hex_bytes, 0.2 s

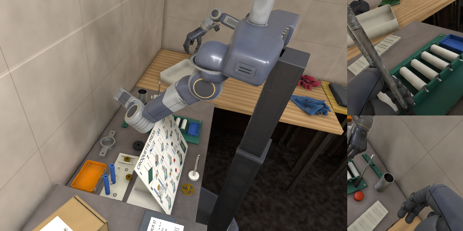R 170 587 1330, 0 100 0, -97 0 -23, 27, tips 15 26 124, 24 68 126, 6 68 125, -10 40 66, -22 39 60. L -42 864 998, 30 94 -16, -54 3 -84, 14, tips 15 -33 124, 24 -62 125, 6 -62 125, -10 -43 56, -22 -42 51. Base. Camera 1744, 7 63 77, 99 -10 0

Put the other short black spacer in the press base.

800800800800800800B7280080080080080080080080080080080080080080080081E7F379D800800800CE77FE82580380B7D78018007D7802800800800800800800800800800
